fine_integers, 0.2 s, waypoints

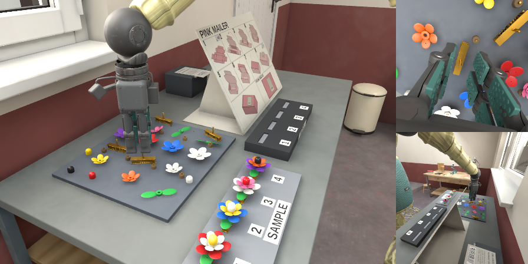R 811 -25 66, 0 0 -100, 22 -98 0, 27. Base. Camera 594 529 404, 13 -87 -48, -99 -16 1
81065,-2509,6578,-31209,-3435,0,2663,0,0,0

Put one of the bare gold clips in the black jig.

81074,-2552,6401,-31221,-3443,-19,2663,-3,0,0
